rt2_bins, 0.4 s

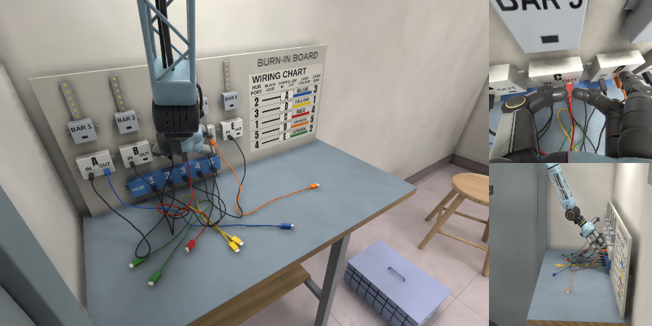R 838 405 160, 74 3 -67, 6 -100 2, 6, tips 0 -17 159, 30 95 176, 0 13 162, -30 95 176. Camera 147 392 505, 83 -22 -51, -27 -96 -3

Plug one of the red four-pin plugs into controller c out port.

0 129 128 127 128 128 128 255 128 128 128 128 128 128 128 128 128 128 128 128
